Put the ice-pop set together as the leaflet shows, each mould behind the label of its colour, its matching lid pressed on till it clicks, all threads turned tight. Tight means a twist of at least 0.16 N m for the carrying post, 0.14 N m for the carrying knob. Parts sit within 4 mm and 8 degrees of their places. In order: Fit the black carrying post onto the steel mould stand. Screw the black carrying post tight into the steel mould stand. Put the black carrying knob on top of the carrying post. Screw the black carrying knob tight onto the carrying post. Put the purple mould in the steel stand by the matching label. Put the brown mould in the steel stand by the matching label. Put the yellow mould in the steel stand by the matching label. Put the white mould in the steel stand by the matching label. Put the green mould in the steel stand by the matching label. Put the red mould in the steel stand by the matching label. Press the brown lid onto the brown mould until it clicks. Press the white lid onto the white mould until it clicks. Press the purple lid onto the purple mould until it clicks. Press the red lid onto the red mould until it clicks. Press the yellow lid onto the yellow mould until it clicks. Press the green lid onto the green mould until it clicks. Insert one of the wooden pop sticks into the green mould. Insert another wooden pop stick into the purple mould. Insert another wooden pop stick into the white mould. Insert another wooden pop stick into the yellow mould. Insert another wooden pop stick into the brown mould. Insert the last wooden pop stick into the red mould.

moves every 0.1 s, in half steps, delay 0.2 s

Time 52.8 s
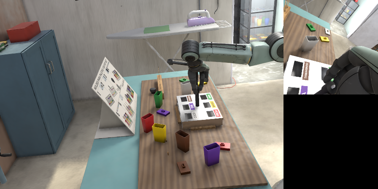C525 R549638546500600500546500589021t520536648i532576650m508576649r487551568e624585508

R502500499500452500500m500503500
R503500500500428500500r500500501
R503500500500418500500i500502500m500501500r500498506
R503500500501418502500i499502500m500501500r500499506
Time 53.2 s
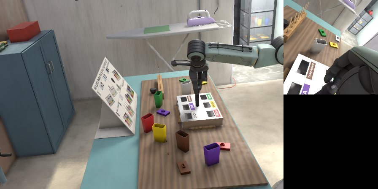C525 R549639545500600500521500598027t519533648i532578650m508579649r487551568e629589507

R502500499500420503500t500499500r500499507
R500500500498426501500r500499506
R501500502501430502500r500499505
R501502502500432503500t500499501m501501501r500499503
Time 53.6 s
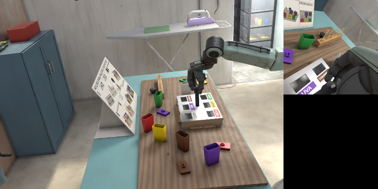C525 R549638545501600500461500592029t519532648i531580650m508580649r487550575e647597507

R501500502498434501500
R501498502498436501500
R501500502498438501500
R500500503498438501500
